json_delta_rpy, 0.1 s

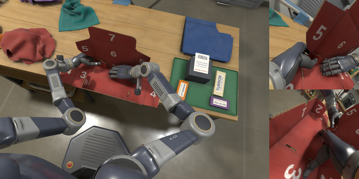R 491 -106 778, 10 2 -100, 0 100 2, 96, tips 19 -35 107, 20 126 109, 3 127 109, -12 128 107, -30 122 87. L 538 41 835, 0 -95 -30, -100 0 0, 3, tips 16 -42 122, 20 -59 125, 4 -59 124, -13 -58 122, -28 -59 109. Base. Camera 165 -201 1610, 33 3 -95, 23 -97 5

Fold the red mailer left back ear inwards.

{"right": {"position": {"x": -0.2, "y": -0.3, "z": 0.1}}, "left": {"position": {"x": 0.4, "y": 1.2, "z": -0.2}, "rotation": {"roll": 0.0, "pitch": 0.2, "yaw": -0.8}, "grip": 0.00, "thumb": {"thumb_x": -0.9, "thumb_y": 6.1, "thumb_z": 2.1}, "index": {"index_x": 0.3, "index_y": -4.8, "index_z": 1.2}, "middle": {"middle_x": -0.7, "middle_y": -1.7, "middle_z": -0.1}, "ring": {"ring_x": -0.5, "ring_y": -1.7, "ring_z": 0.6}}}
